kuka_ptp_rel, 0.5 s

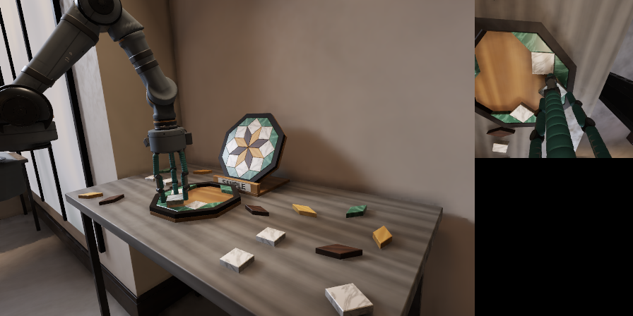R joints 43 -32 32 124 -6 27 19, 479 -168 57, 1 0 -100, -62 -79 -1, 58. Torso joints 768. Base. Camera 76 -834 317, 70 68 -21, 69 -72 -6

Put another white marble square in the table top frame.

PTP_REL {A1 -0.05, A2 0.02, A3 2.00, A4 0.12, A5 0.68, A6 -2.46, A7 0.91}
GRIP(54.4)
